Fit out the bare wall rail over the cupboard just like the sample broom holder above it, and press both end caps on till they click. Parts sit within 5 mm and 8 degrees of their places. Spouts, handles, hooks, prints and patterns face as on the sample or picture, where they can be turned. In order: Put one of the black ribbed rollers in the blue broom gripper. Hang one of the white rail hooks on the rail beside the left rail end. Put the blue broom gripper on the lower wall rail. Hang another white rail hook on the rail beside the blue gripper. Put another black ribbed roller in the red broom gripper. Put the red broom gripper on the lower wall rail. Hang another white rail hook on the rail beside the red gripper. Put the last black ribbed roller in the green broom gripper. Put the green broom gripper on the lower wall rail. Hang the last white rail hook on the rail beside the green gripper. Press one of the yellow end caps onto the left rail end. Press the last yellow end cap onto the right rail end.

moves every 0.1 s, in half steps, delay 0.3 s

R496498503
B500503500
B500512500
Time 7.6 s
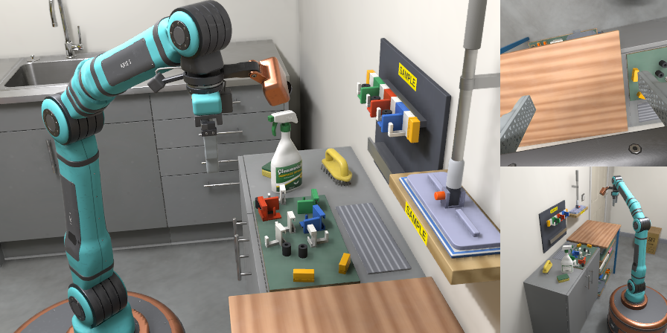C527 R477611488500600500488500599110

R498496504 B501524500
B501536500
B501546500
B501555501
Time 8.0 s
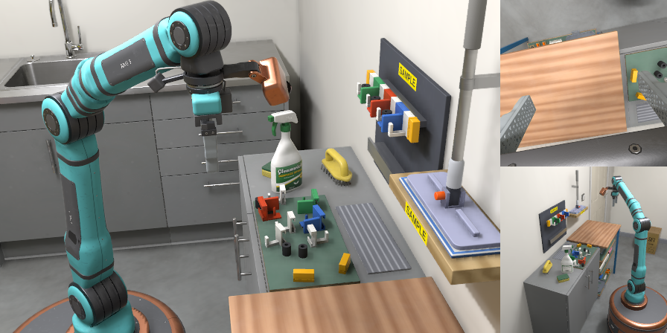C527 R476611490500600500488500599110

B502562501
B502567501
B502569500
B502569500
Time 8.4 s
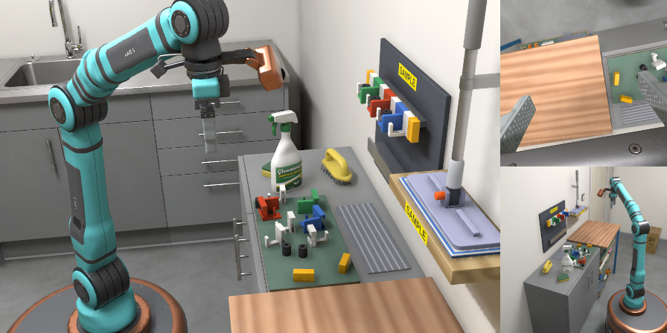C527 R475611510500600500488500599110

B502567501
B502562501
B501555501
B501547500
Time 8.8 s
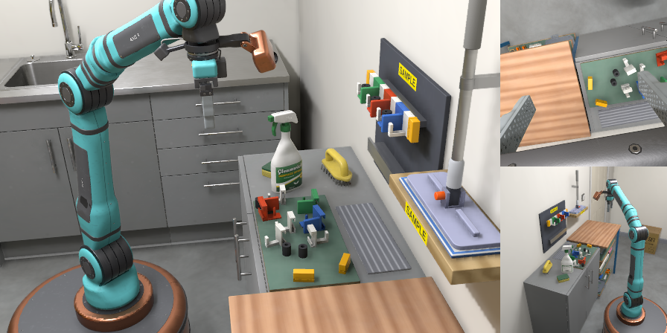C527 R472611542500600500488500599110

B501537500
B501526500
B501514500
hold
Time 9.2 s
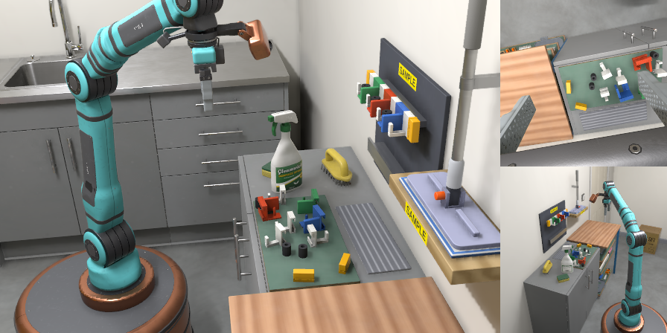C527 R471611561500600500488500599110

hold
hold
hold
hold
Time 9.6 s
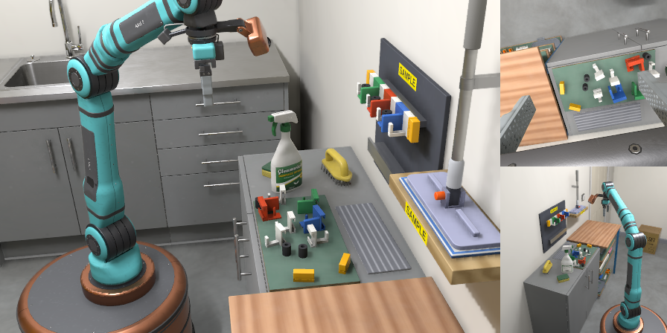C527 R470611566500600500488500599110

hold
hold
R508516502500500500460
R520538501500500500460
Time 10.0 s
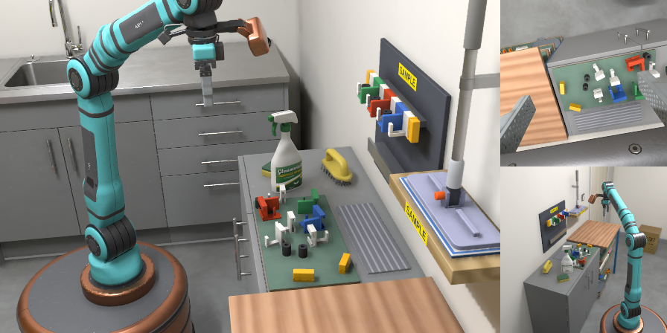C527 R470611566500600500488500599110

R538574499500498500460
R555602499500496500468
R566622498500494500500
R572632496498494499500
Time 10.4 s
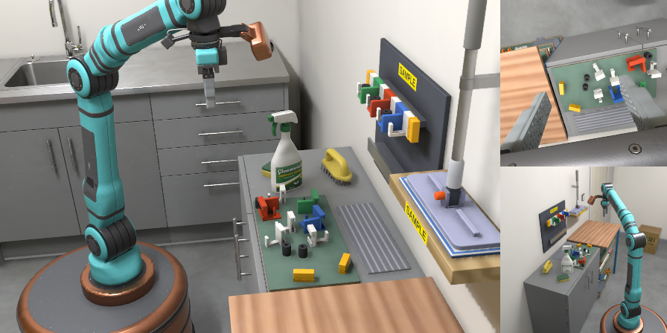C527 R473615566500600500488500599066

R572634496499492497500
R573634497499492497500
R573632497501492498500
R575632498500492500500
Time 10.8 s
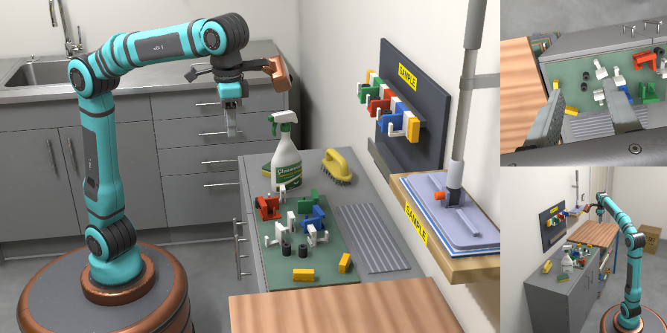C527 R484636565499600500485500599042

R573632497500492500500
R573632497499492497500
R575632498499492497500
R576632496499492497500
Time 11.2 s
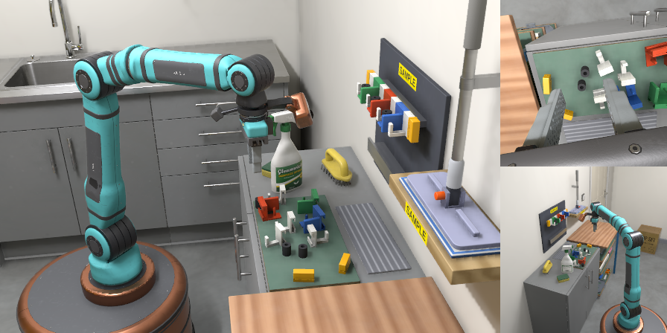C527 R497660564499600500480500598042

R576632496500492500500
R573630497501492498500
R567622496501494498500
R557612498
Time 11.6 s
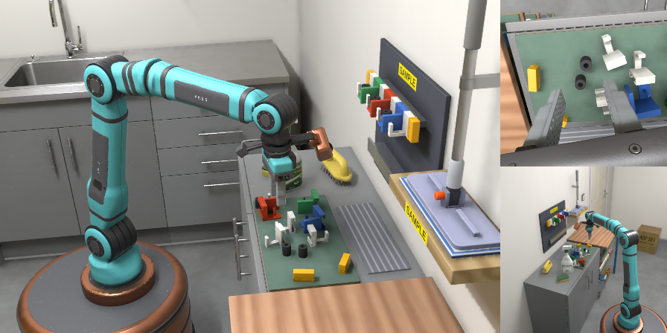C527 R511684563500600500475500597042

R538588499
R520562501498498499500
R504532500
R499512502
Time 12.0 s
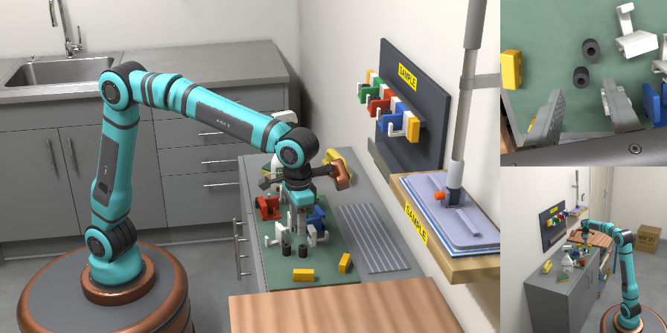C527 R523705563500600500472500596042

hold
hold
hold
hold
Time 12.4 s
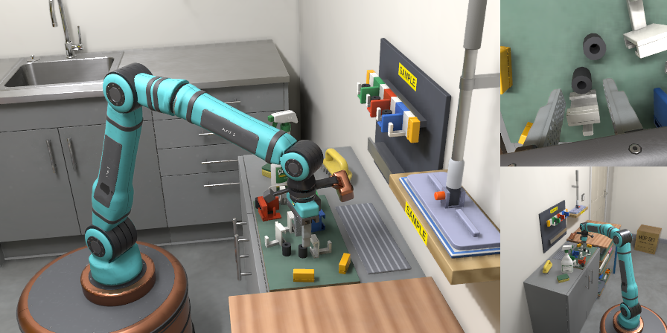C527 R524712563500600500471500596042

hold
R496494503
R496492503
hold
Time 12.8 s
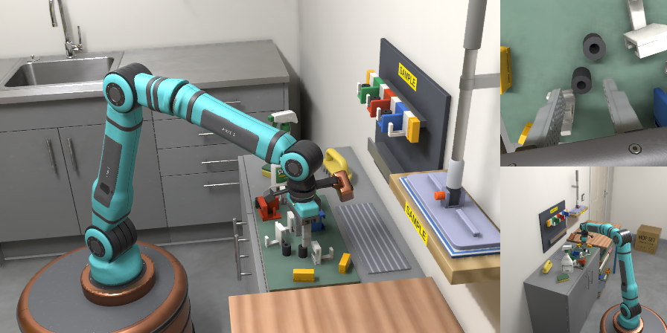C527 R524712563500600500471500596042

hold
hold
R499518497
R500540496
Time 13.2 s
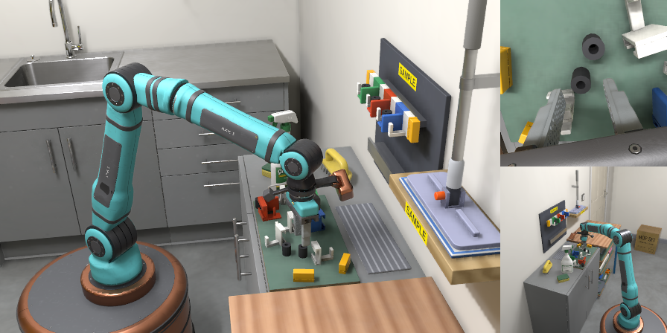C527 R524711563500600500471500596042

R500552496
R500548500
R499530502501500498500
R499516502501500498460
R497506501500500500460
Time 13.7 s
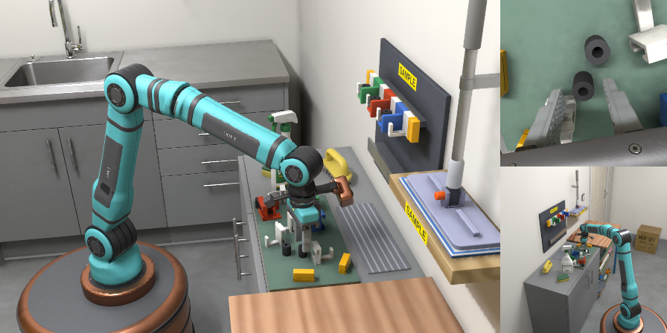C527 R525718562500600500471500596042

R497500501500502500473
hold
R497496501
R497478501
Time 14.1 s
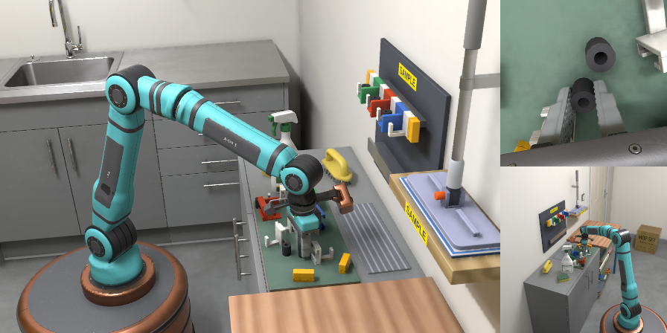C527 R525721562500600500471500596023

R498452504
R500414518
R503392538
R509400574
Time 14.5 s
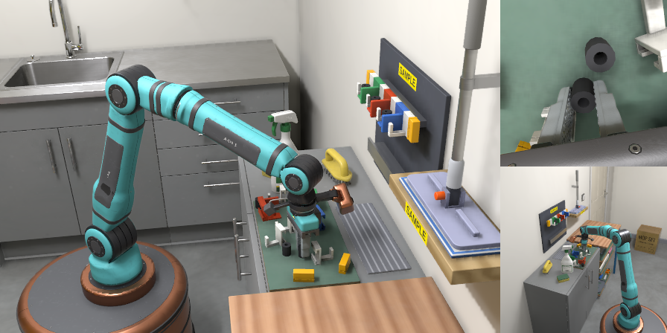C527 R525721562500600500472500596023

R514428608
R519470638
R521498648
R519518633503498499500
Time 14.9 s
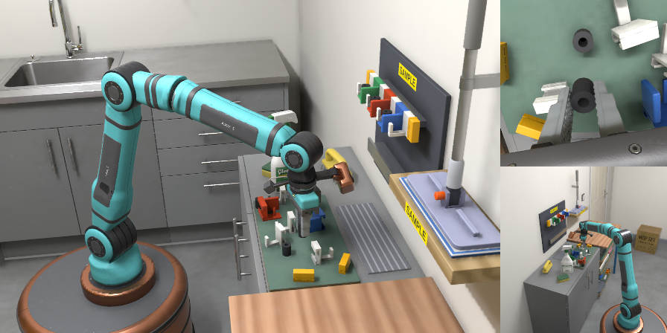C527 R525705567501600500472500596023

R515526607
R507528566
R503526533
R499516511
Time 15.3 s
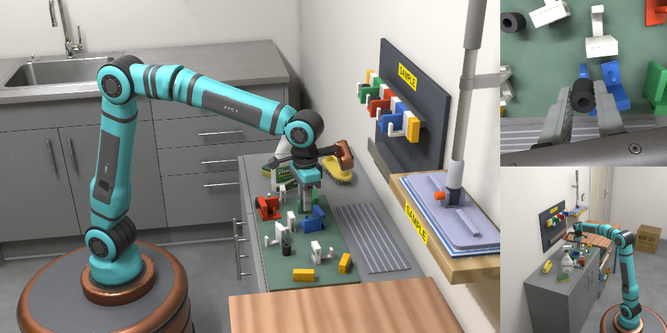C527 R529703591500600500472500596023

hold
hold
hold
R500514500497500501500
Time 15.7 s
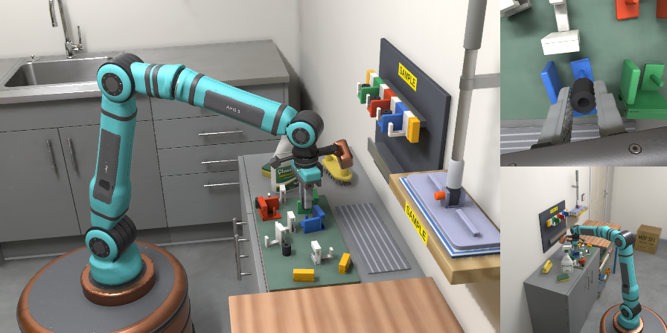C527 R530708599501600501471499596023

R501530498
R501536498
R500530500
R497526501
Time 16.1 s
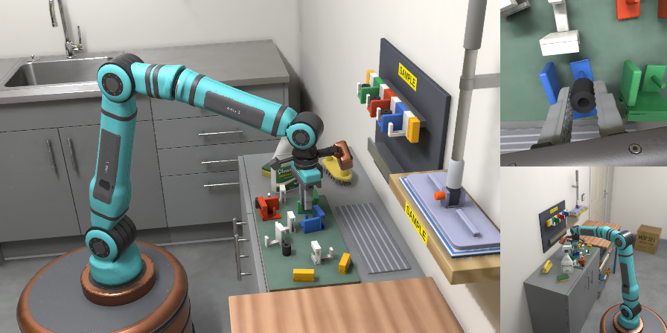C527 R530710599500600500471500596023

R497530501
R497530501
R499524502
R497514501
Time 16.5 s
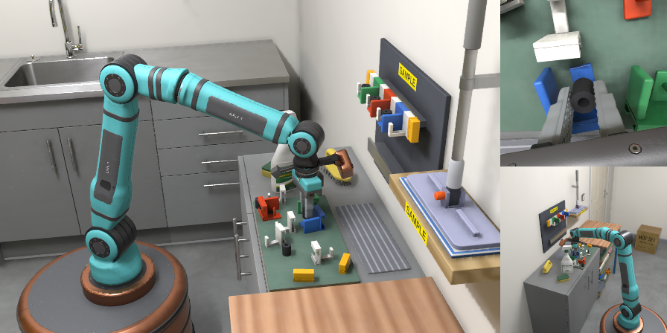C527 R530716599500600500471500596023

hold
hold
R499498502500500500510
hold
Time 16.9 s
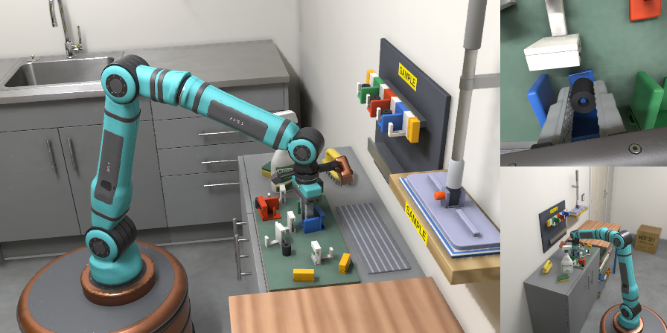C527 R530720599500600500471500596023

R499498502
hold
R497494501
R497482501
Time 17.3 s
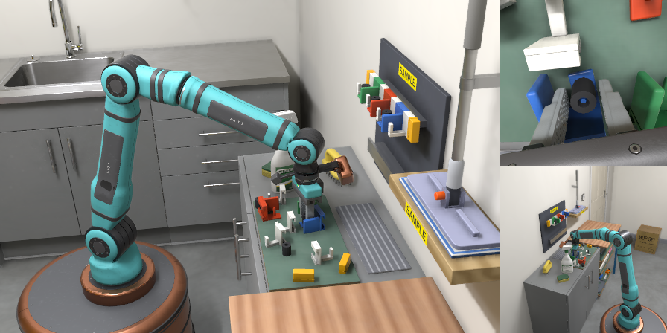C527 R531720599500600500471500596033

R497464501
R502438496500502500500
R506420488500504500500
R518422464500506500500
R531438439500508500500
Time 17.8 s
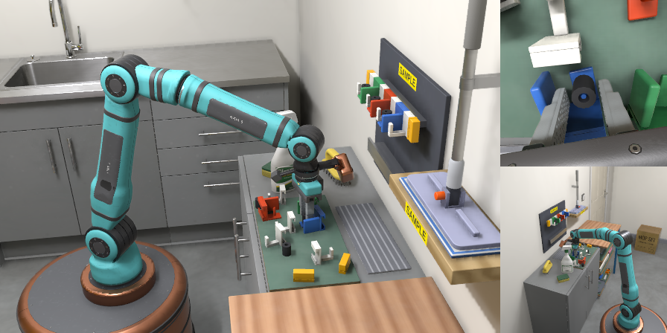C527 R530715599500600500471500596033

R546464414500510500500
R553486401498510499500
R545504417498508499500
R528514445
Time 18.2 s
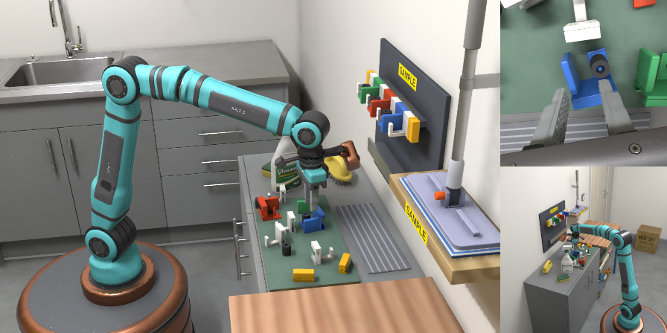C527 R535704590500600500476500597033

R513518475
R503518490
hold
R499506502
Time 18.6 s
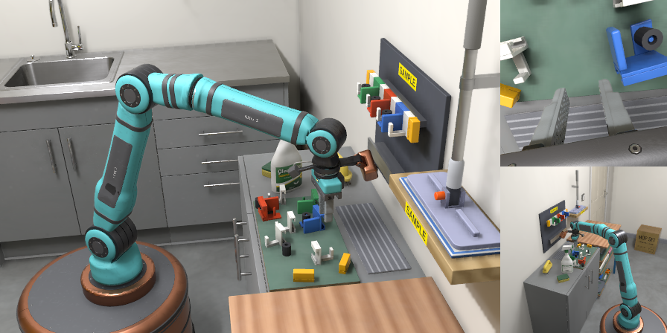C527 R542705579500600500479500598033

hold
hold
hold
R497494483
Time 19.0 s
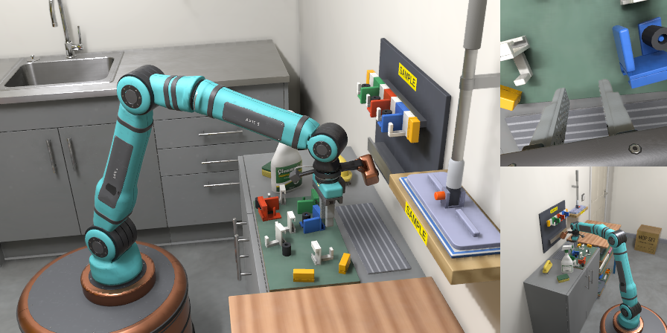C527 R542708578500600500479500598033

R499492462
R501482424
R501476402502500501500
R499482405
R499496432
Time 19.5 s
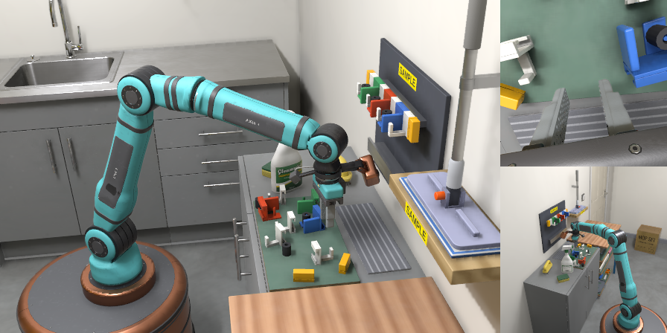C527 R542708575500600500479501598033

R499510466
R499516488
R497514496
hold
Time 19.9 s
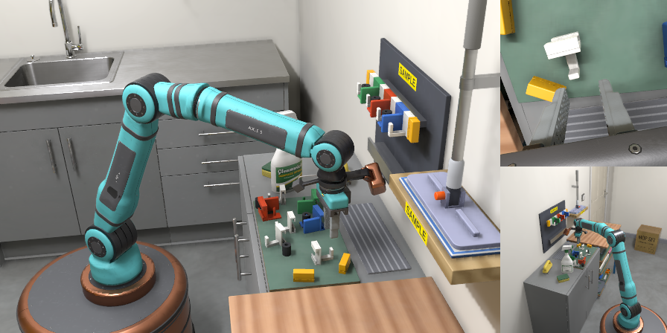C527 R543705560500600501479499598033

R497498501
hold
hold
hold
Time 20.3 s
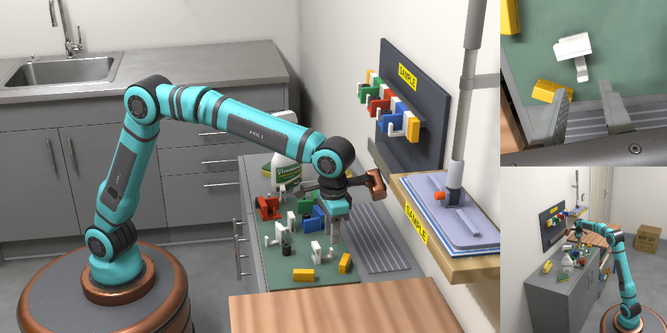C527 R543708558500600500479499598033

R499524502498498499500
R499550502
R499570502
R497566501500498500500
R497546501
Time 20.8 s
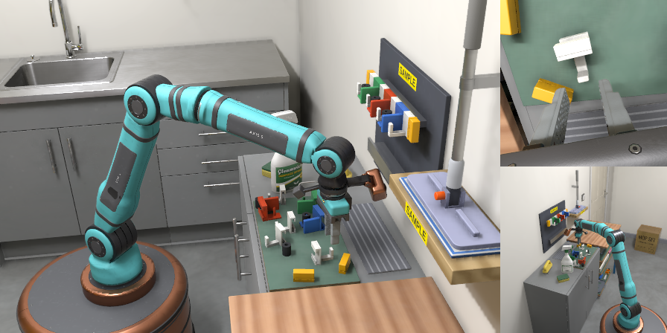C527 R543710558500600500479500598033

R497526501500500500467
hold
hold
hold
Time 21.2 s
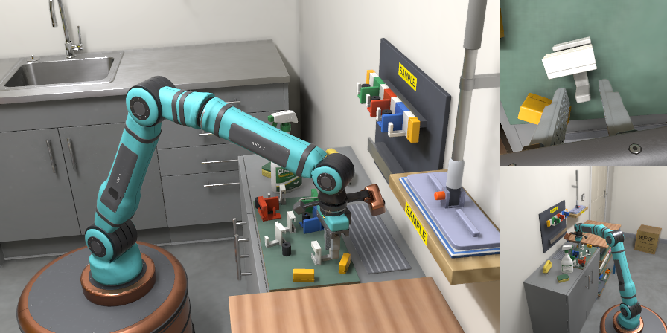C527 R543721558500600500478500597033

R499496502
R499482502
R499464502500502500500
R496452503500522500500
R494456504500548500500
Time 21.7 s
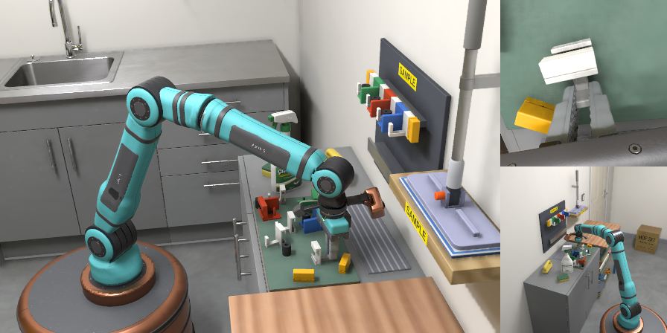C527 R543722558500600500478500598013

R491482504500572500500
R491508504498584499500
R494524504498584499500
R495526502498574499500
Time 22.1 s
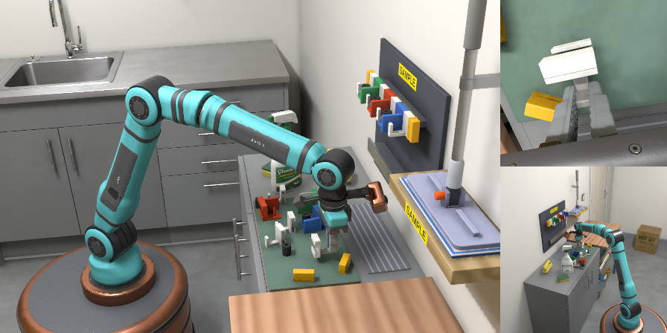C527 R543715558500600500495500600013

R497522501500556500500
R497518501500536500500
R498512504500520500500
R498504504500508500510
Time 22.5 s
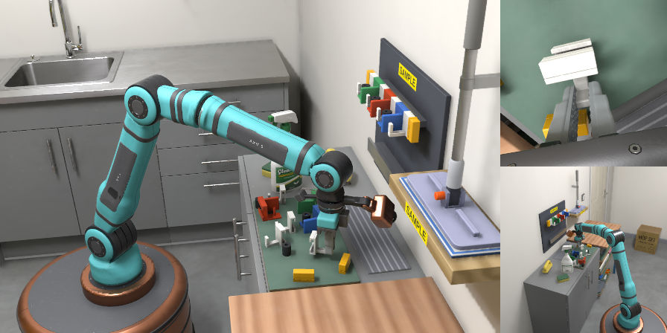C527 R542719558500600500542500591013

R499498502500502500509
R497496501
hold
hold
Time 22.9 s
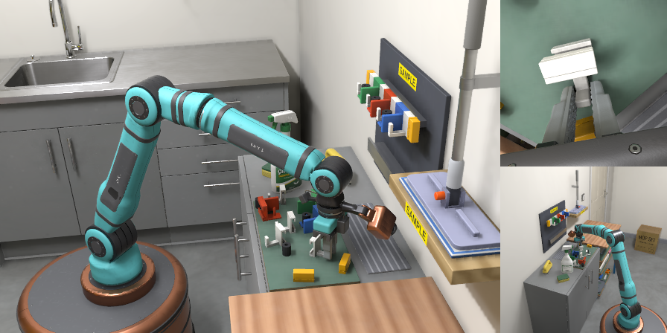C527 R542722558500600500553500585023

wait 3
R499498502504500506500
R499498502507500513500
R500500500513500522500
R500500500517500529500
